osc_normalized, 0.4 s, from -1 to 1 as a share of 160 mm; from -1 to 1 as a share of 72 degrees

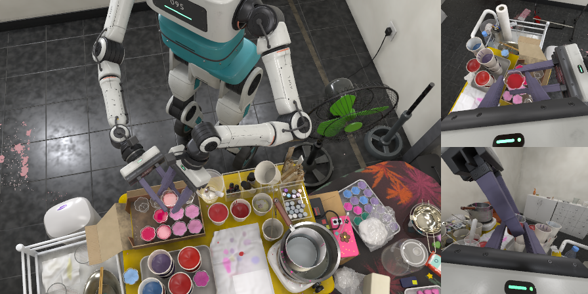R 582 269 239, 28 95 -14, 96 -28 0, 43. L 584 264 254, 56 -15 -82, -27 -96 -1, 58. Camera 792 590 1347, -36 -25 -90, -56 83 0

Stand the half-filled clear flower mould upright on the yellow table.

[0.000, 0.000, 0.000, 0.000, 0.000, 0.000, 0.35, 0.000, 0.000, 0.000, 0.000, 0.000, 0.000, 0.16]
